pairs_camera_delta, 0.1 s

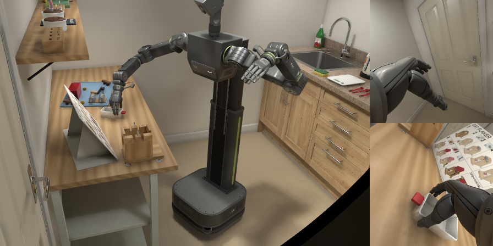R -392 -74 1996, -2 88 47, -18 46 -87, 69, tips 13 -1 105, 20 80 106, 5 80 106, -8 34 56, -18 33 50. L 241 -171 1344, -61 77 19, 28 -2 96, 81, tips 13 10 103, 18 -89 104, 3 -90 105, -11 -90 102, -24 -88 86. Base. Camera 924, 2 -88 -47

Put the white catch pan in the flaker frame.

R: position x=+0 y=+5 z=+3 rotation rx=+0.0 ry=+0.0 rz=+0.1 grip=-7 thumb thumb_x=+0 thumb_y=+4 thumb_z=+0 index index_x=+0 index_y=-4 index_z=+0 middle middle_x=+0 middle_y=-4 middle_z=+0 little little_x=+0 little_y=+0 little_z=-1 | L: position x=+0 y=+0 z=+0 | base forward=+0 left=+0 turn_left=+0.0
